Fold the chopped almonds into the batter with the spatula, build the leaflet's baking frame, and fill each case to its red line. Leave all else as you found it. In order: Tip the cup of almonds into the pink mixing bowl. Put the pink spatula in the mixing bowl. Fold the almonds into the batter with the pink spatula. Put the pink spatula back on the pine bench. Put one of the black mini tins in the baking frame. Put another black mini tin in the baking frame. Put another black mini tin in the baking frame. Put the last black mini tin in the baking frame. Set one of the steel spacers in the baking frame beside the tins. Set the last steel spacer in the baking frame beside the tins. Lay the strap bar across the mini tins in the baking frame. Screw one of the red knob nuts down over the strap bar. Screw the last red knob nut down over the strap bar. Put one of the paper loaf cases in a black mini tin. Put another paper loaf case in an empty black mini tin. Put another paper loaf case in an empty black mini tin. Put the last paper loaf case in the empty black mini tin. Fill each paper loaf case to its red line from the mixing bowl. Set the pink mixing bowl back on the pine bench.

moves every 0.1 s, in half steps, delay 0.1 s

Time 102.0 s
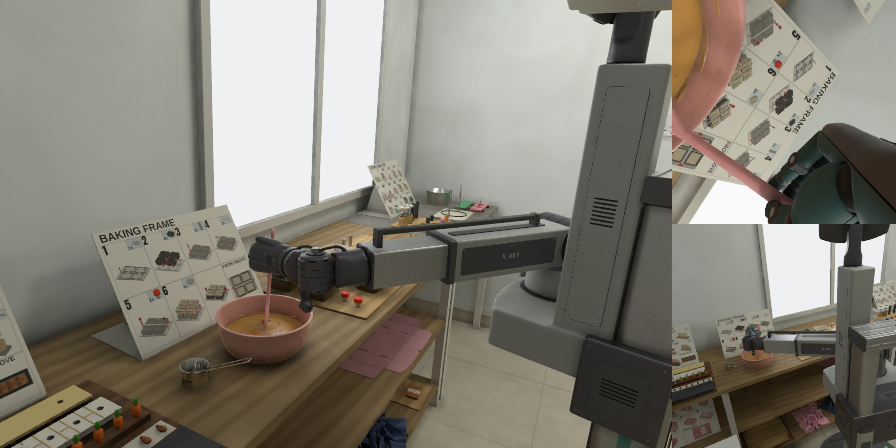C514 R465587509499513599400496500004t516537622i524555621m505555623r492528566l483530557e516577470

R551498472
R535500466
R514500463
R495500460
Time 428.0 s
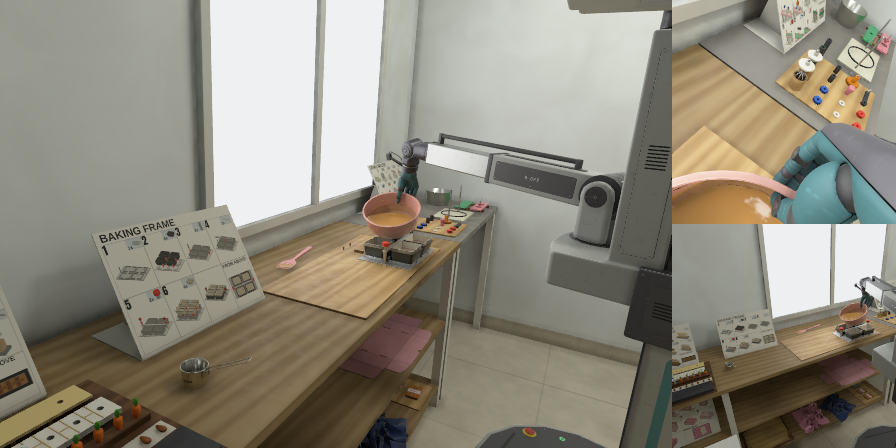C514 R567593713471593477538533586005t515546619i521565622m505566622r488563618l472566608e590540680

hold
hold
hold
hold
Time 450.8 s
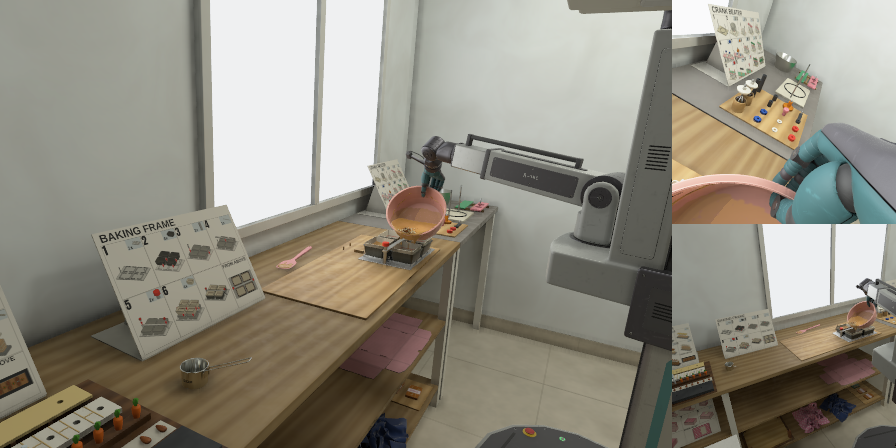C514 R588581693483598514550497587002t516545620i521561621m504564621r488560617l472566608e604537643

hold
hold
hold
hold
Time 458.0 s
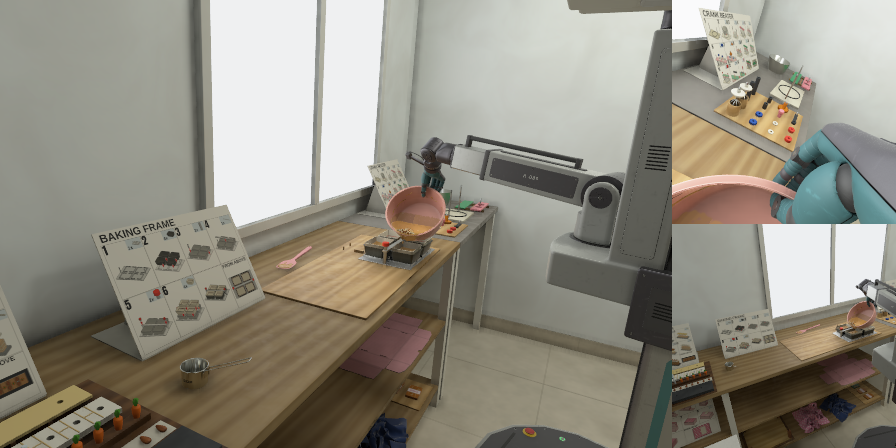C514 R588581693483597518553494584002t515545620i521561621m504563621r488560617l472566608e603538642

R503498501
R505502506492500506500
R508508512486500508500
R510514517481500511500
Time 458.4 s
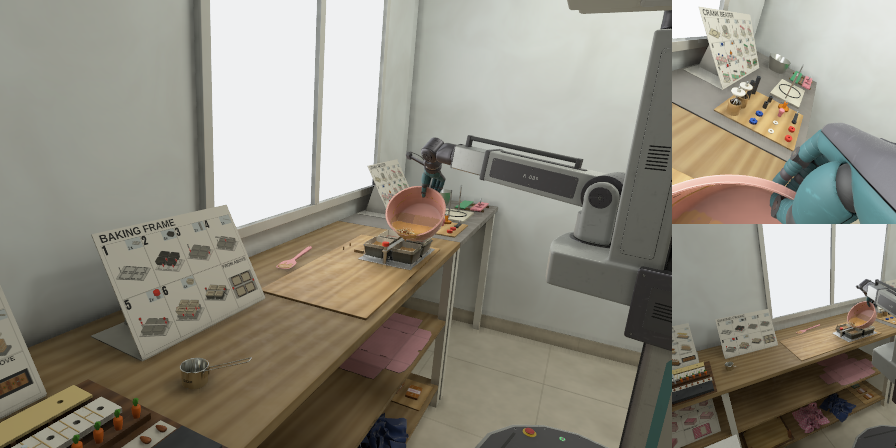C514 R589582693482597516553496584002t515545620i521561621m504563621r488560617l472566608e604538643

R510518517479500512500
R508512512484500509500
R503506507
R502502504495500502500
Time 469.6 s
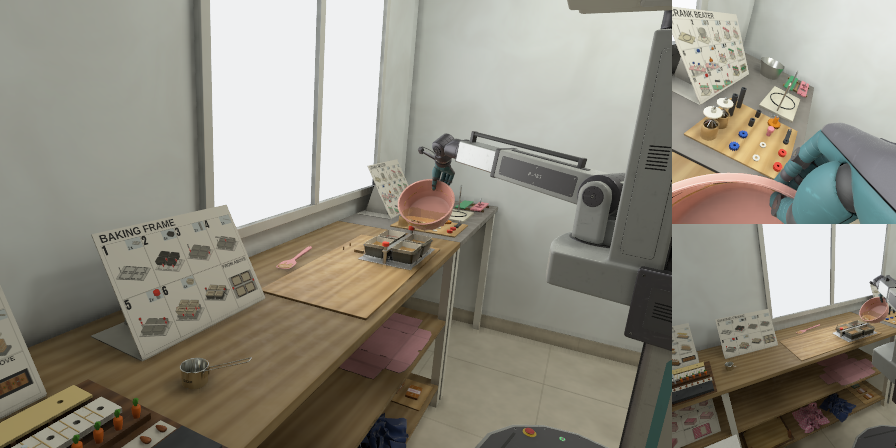C514 R604578722481597517554496584001t515545620i521560621m504563622r488560617l472564608e615534668

R437486535t505523488i500485495m500492497
R418490546
R414498548
R426510540500500500500
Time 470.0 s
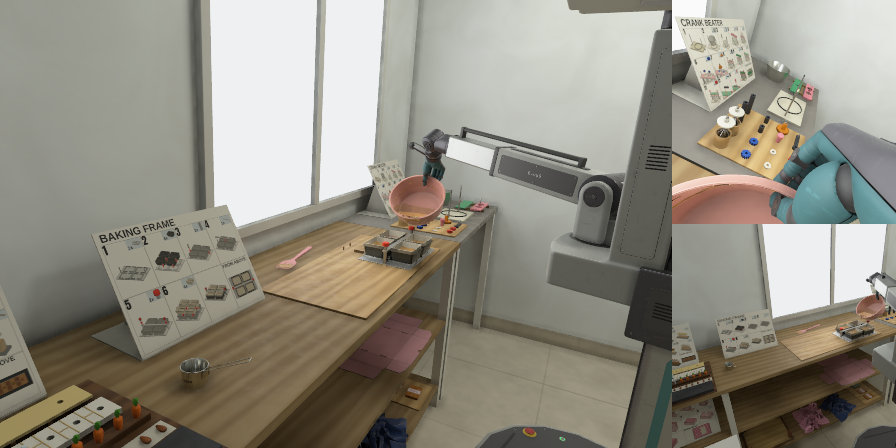C514 R591575729481597517554496584001t516545621i522559621m504562622r488560617l472564608e600532678

R443518528502500499500
R463508506507498497500
R480494485515498493500
R489486476518500492500
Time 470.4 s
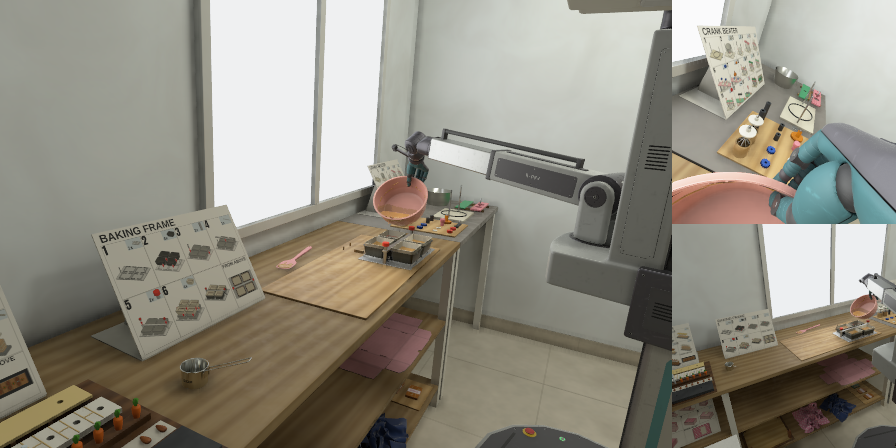C514 R580578734484596521554490584000t516545621i522559621m504562622r488559616l472564608e591536677

R489484476518500492500
R488484479517500490500t504524486r500499500
R487484477517500490500
R488484479516500491500
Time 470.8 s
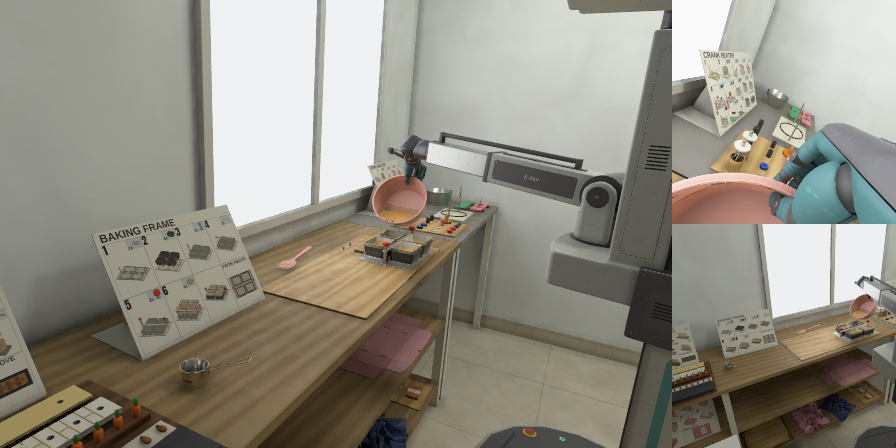C514 R578575729492593536552473581000t516545621i522559621m504562622r488559617l472564608e587539668

R488486479516500491500
R490488483515500493500
R492492486511500495500
R497494493505500498500
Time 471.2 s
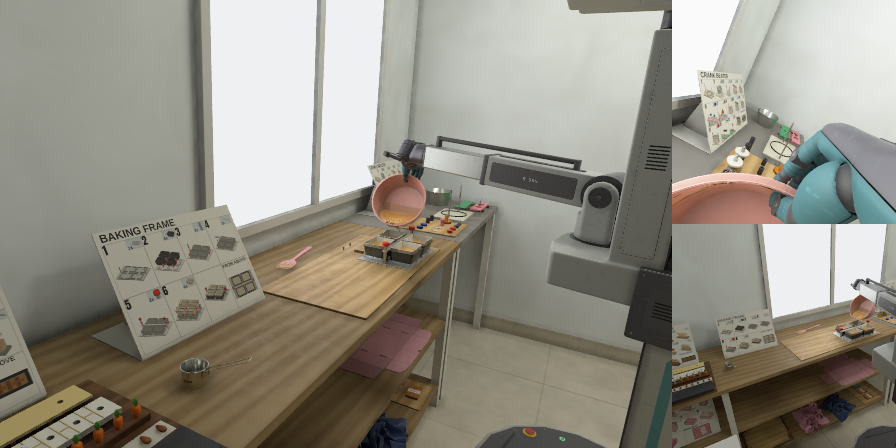C514 R575573726498589546550461577000t516545621i522559621m504562622r488559617l472564608e584541663

R498496496502500499500
R498496496502500499500
R498498496502500499500
R498498496502500499500
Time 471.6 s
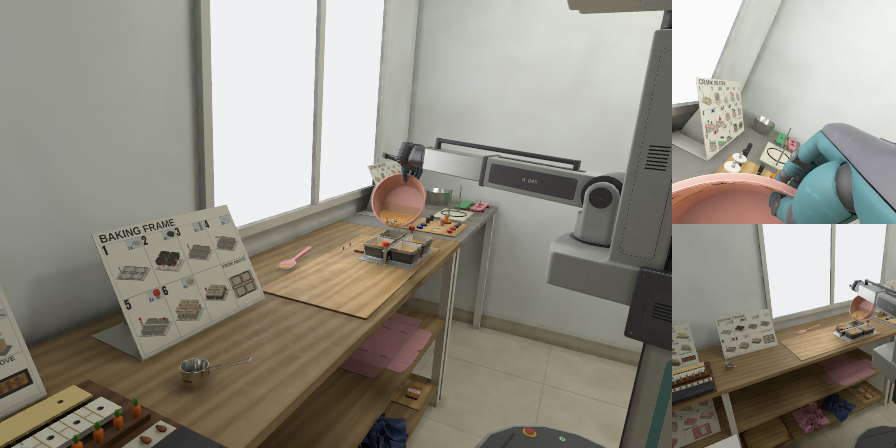C514 R575572725500587550549457575000t516545621i522559621m504562621r488559617l472564608e582543660

R498496496502500499500
R498496496502500499500
R498496496502500499500
R498498496502500499500
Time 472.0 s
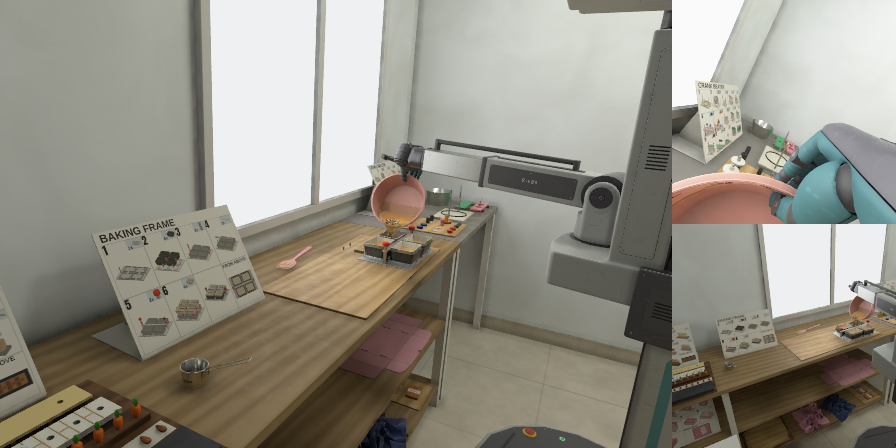C514 R574572724501586552549454574000t516545621i522559621m504562621r488559617l472564608e582544659

R500498496502500499500
R500496496502500499500
R498496496502500499500t504525485i498485494l500499500
R498498496502500499500
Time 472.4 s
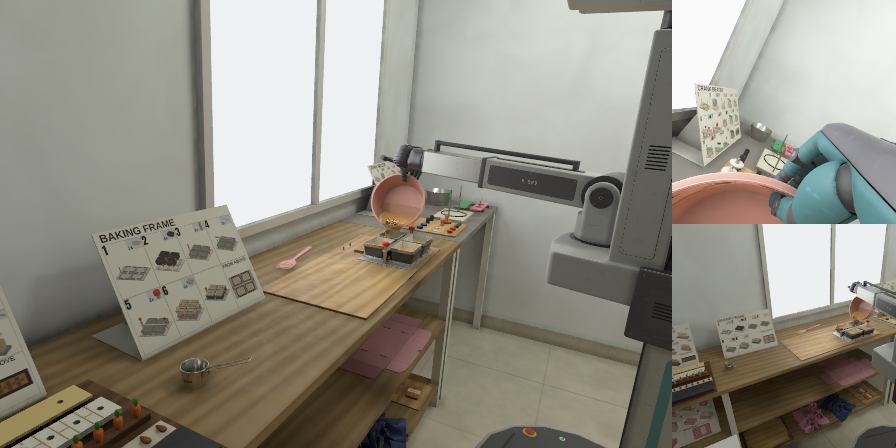C514 R574572723502584554548452573000t516545621i522559621m504562621r488559617l472564608e581545657

R498498496502500499500
R498498496501500497500
R498498496501500497500
R498498496502500499500
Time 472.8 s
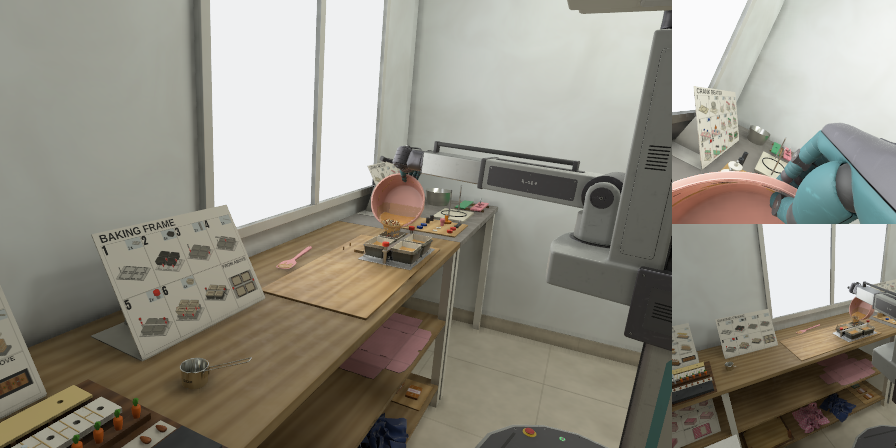C514 R574572722503583555547450573000t515545621i519559621m504561621r488559617l472563608e581546656

R498498496502500499500
R498498495504500498500
R498496495504500498500
R498496495504500498500
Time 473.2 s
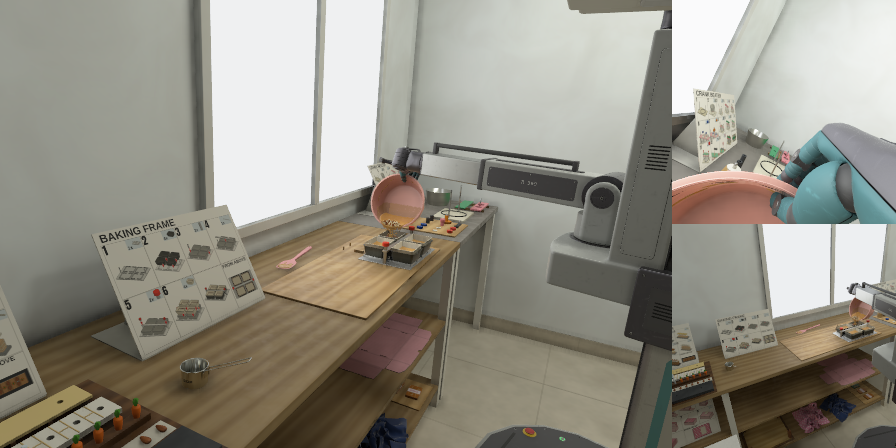C514 R573572721505581558546447571000t515545621i519559621m504561621r488559617l472563608e580547655

R498498495504500498500
R498498495504500498500
R498498495504500498500
R498498495504500498500
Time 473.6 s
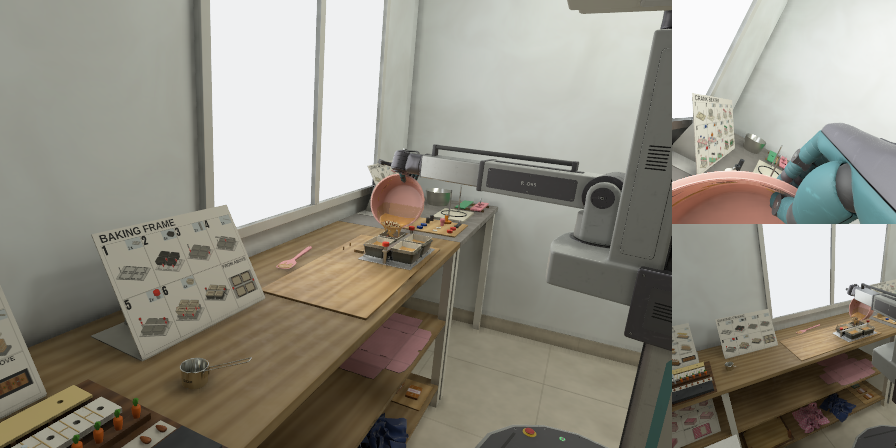C514 R572572720506579560546444569000t515545621i519559621m504561621r488559617l472563608e579549653

R498498495504500498500
R498498495
R496498495504500498500
R496498495504500498500
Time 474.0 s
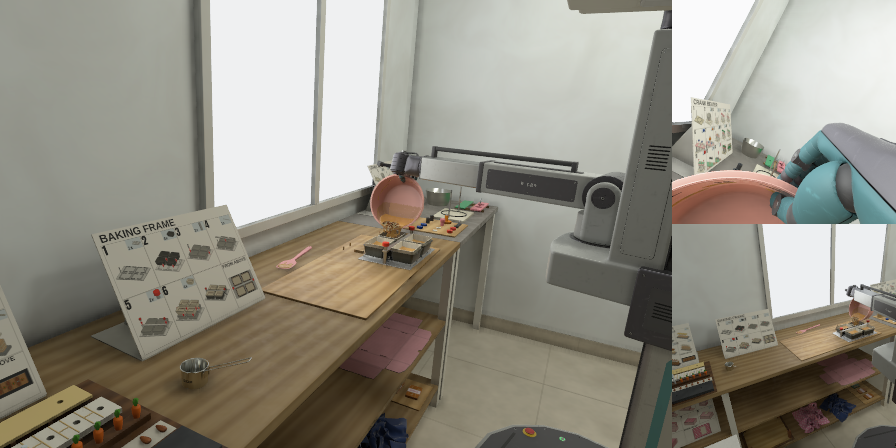C514 R572571719507578563545441568000t515545621i519559621m504561621r488559617l472563608e578550651

R498498495504500498500
R499498494504500498500
R498500495504500498500
hold
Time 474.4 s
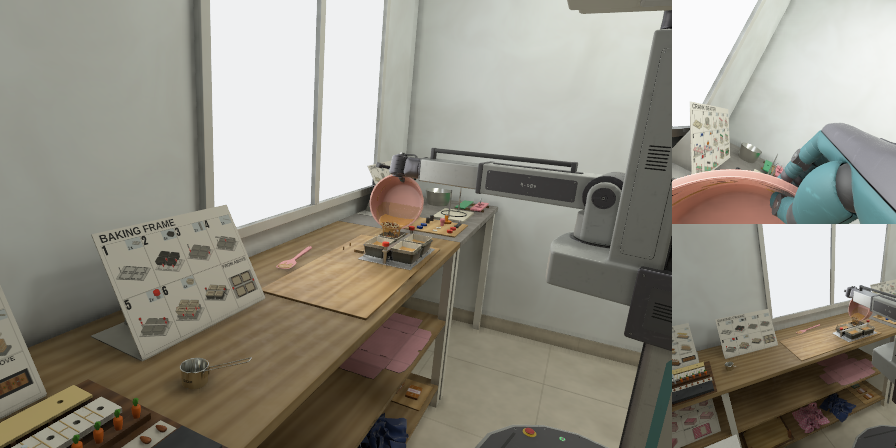C514 R571571718508575565544438565000t515545621i519559621m504561621r488559617l472563608e577552650

hold
Rt505526485r500500501
hold
hold
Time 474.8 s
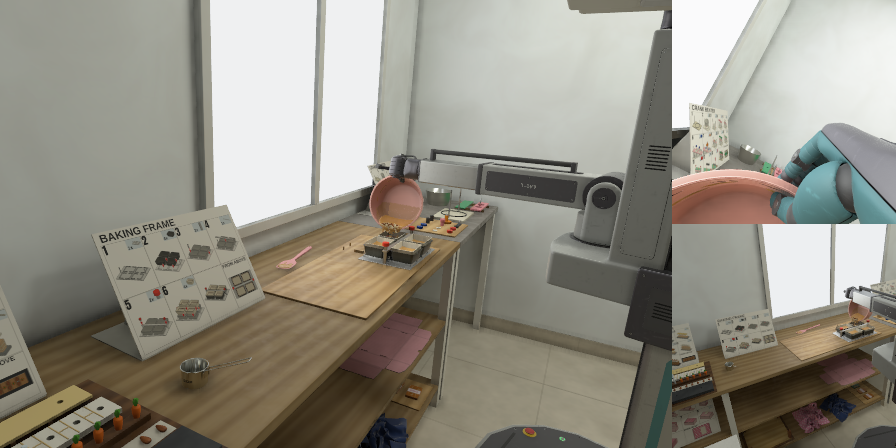C514 R571572717508575566543438565000t515545621i519559621m504561621r488559617l472563608e577552649

Rr500498500
hold
hold
hold
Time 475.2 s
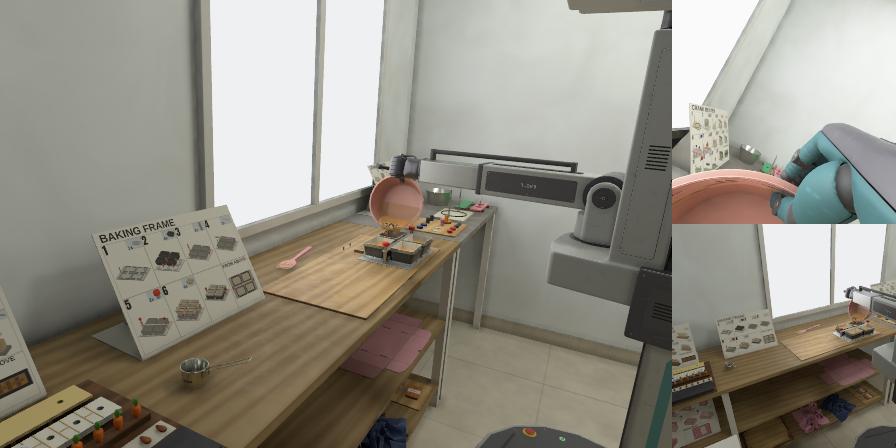C514 R571572717508575566543438565000t515546621i519559621m504561621r487559618l472563608e577552649

hold
Rr500497499
hold
hold
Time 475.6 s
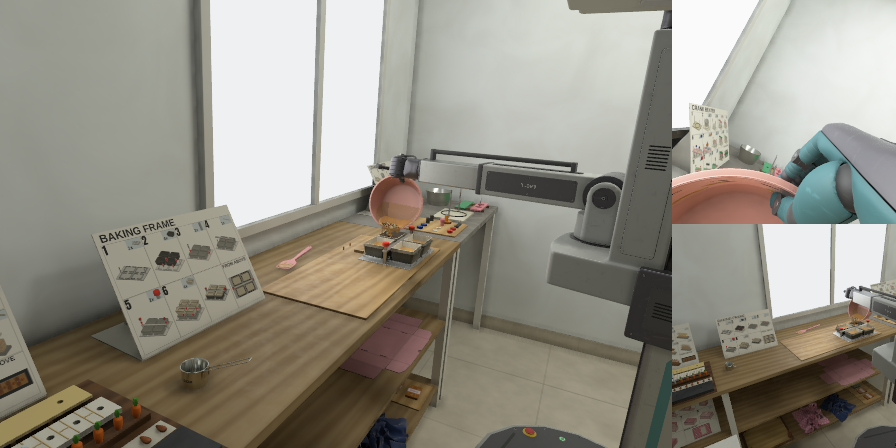C514 R571571717508575566543438565000t515545621i519559621m504561621r487558618l472563608e577552649

hold
hold
hold
hold
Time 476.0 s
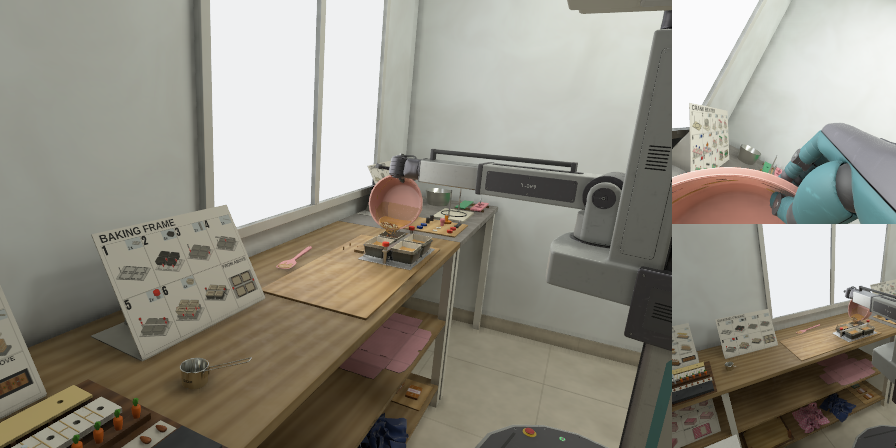C514 R571571717508575566543438565000t515545621i519559621m504561621r487558618l472563608e577552649

hold
hold
hold
hold
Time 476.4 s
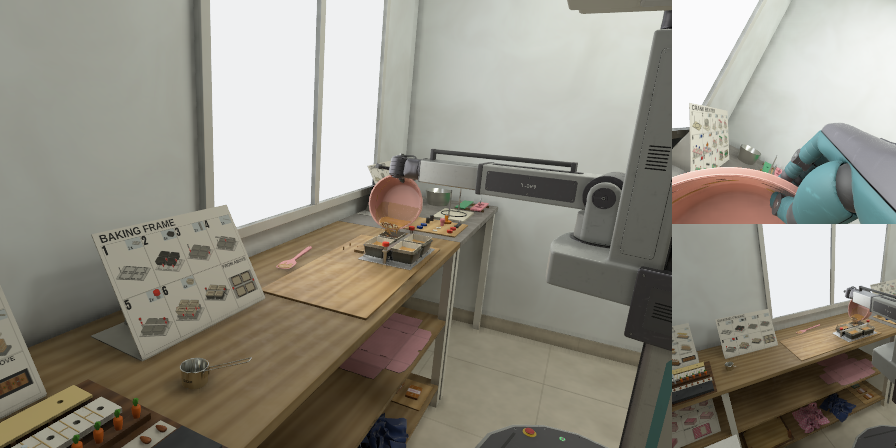C514 R571571717508575566543438565000t515545621i519559621m504561621r487558618l472563608e577552649

hold
hold
hold
Rt505527484m501494498l501499500
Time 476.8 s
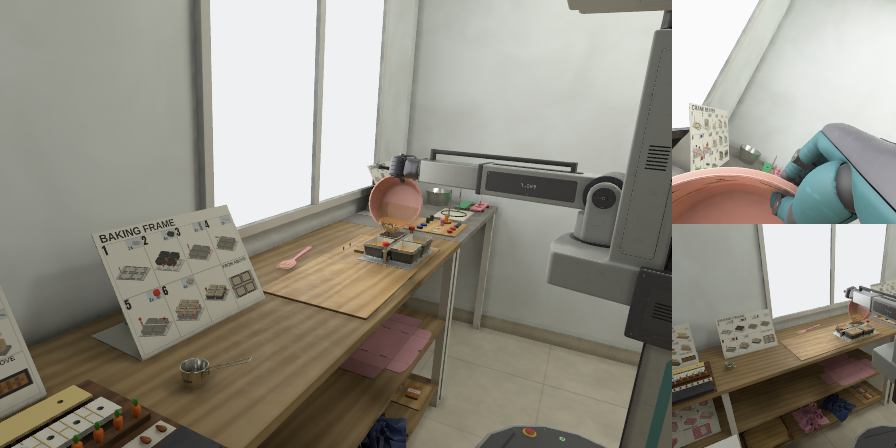C514 R571571717508575566543438565000t515545621i519559621m504561621r487558618l472563608e577552649

hold
hold
hold
hold
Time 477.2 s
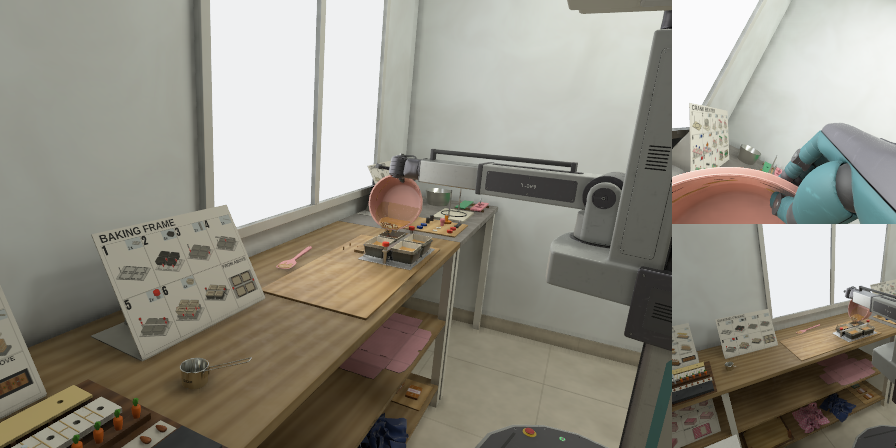C514 R571571717508575566543438565000t515546621i519559621m505561621r487558618l473562608e577552649

hold
hold
R500496500501500497500
R499496498504500494500
